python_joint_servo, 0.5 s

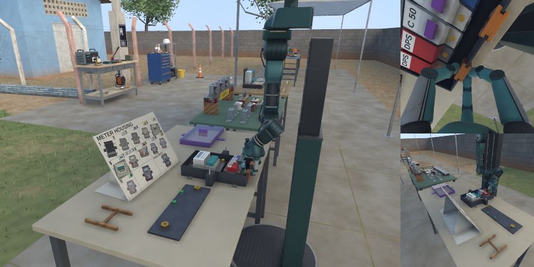R joints -100 -5 110 -46 -109 -95, 118 259 49, 7 -3 -100, -100 -1 -7, 12, tips 0 -25 153, 8 4 148, -7 4 148. Torso joints 795. Base. Camera -57 1389 646, 33 -88 -34, -94 -35 0
arm.servo_j([-1.752, -0.080, 1.925, -0.802, -1.908, -1.659])
arm.gripper.move(0.012)
arm.move_thumb(0.000, -0.025, 0.153)
arm.move_index(0.008, 0.004, 0.148)
arm.move_middle(-0.007, 0.004, 0.148)
torso.move(0.795)
base.move(0.000, 0.000, 0.000)

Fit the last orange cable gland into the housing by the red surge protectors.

arm.servo_j([-1.751, -0.080, 1.923, -0.801, -1.907, -1.658])
arm.gripper.move(0.019)
arm.move_thumb(0.000, -0.029, 0.153)
arm.move_index(0.011, 0.007, 0.148)
arm.move_middle(-0.011, 0.006, 0.148)
